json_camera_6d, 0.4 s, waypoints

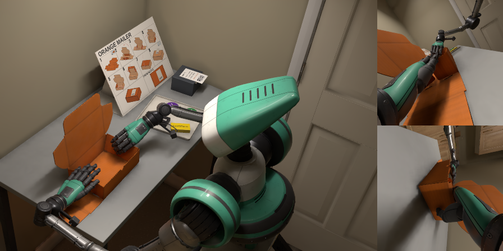R -261 84 1925, -72 46 52, -33 43 -84, 16, tips 15 47 121, 21 79 125, 4 76 124, -12 77 122, -28 81 110. L -363 250 1765, 24 29 93, -40 90 -18, 28, tips 50 -106 74, 27 -143 97, 4 -153 102, -18 -145 98, -40 -123 85. Base. Camera 2158, 12 -76 -64
{"right": {"position": [-0.261, 0.084, 1.925], "rotation": [0.612, 0.774, 0.160, -0.329, 0.433, -0.839], "gripper": 0.016, "thumb": [0.015, 0.047, 0.121], "index": [0.021, 0.079, 0.125], "middle": [0.004, 0.076, 0.124], "ring": [-0.012, 0.077, 0.122], "little": [-0.028, 0.081, 0.110]}, "left": {"position": [-0.363, 0.250, 1.765], "rotation": [0.886, 0.323, -0.334, -0.396, 0.901, -0.178], "gripper": 0.028, "thumb": [0.050, -0.106, 0.074], "index": [0.027, -0.143, 0.097], "middle": [0.004, -0.153, 0.102], "ring": [-0.018, -0.145, 0.098], "little": [-0.040, -0.123, 0.085]}, "base": [0.000, 0.000, 0.000]}

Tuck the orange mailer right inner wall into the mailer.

{"right": {"position": [-0.264, 0.090, 1.927], "rotation": [0.613, 0.774, 0.159, -0.319, 0.427, -0.846], "gripper": 0.001, "thumb": [0.017, 0.060, 0.115], "index": [0.020, 0.073, 0.124], "middle": [0.004, 0.071, 0.123], "ring": [-0.012, 0.076, 0.122], "little": [-0.028, 0.081, 0.110]}, "left": {"position": [-0.364, 0.259, 1.773], "rotation": [0.889, 0.285, -0.358, -0.374, 0.903, -0.210], "gripper": 0.029, "thumb": [0.051, -0.104, 0.076], "index": [0.027, -0.143, 0.097], "middle": [0.005, -0.153, 0.101], "ring": [-0.018, -0.144, 0.098], "little": [-0.041, -0.113, 0.095]}, "base": [0.000, 0.000, -0.001]}
